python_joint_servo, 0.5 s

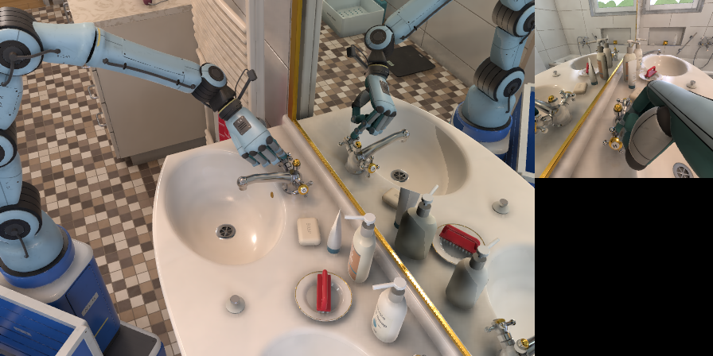R joints 47 6 14 102 112 -47 -31, 607 -599 941, 32 -50 -81, -76 -64 9, 0, tips 25 52 96, 21 56 148, 7 52 88, -12 48 79, -26 46 71. Camera -301 -926 1822, 66 26 -71, 38 -93 0
arm.servo_j([0.824, 0.108, 0.242, 1.777, 1.950, -0.819, -0.549])
arm.gripper.move(0.000)
arm.move_thumb(0.025, 0.052, 0.096)
arm.move_index(0.021, 0.056, 0.148)
arm.move_middle(0.007, 0.052, 0.088)
arm.move_ring(-0.012, 0.048, 0.079)
arm.move_little(-0.026, 0.046, 0.071)

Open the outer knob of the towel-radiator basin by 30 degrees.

arm.servo_j([0.821, 0.128, 0.241, 1.758, 1.950, -0.821, -0.546])
arm.move_thumb(0.025, 0.053, 0.096)
arm.move_index(0.021, 0.055, 0.148)
